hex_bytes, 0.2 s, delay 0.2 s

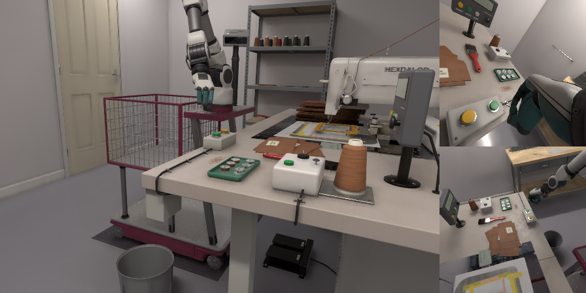R -40 124 1008, 2 100 -7, 19 -7 -98, 0, tips 18 41 106, 19 52 107, 7 43 68, -10 41 60. Camera 1045, 1 24 97, 100 -3 0

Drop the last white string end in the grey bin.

60776890C8067F18BDFF7800800800800800800800800800800800800
